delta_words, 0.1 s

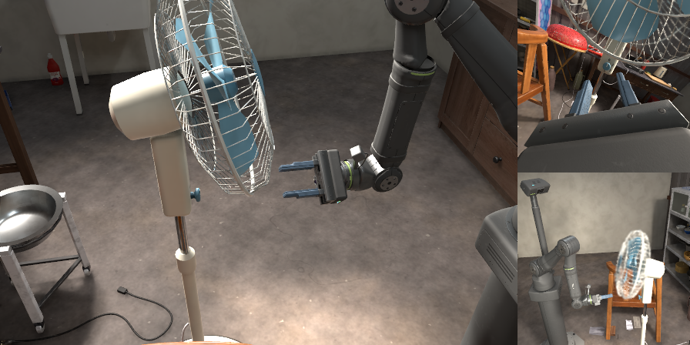R 53 635 792, -97 -9 -24, -14 -62 77, 46. Camera 1518, -1 61 79, 100 1 0

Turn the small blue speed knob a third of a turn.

R left 38 down 17 near 4 tipaway 7 ccw 2 tipleft 4
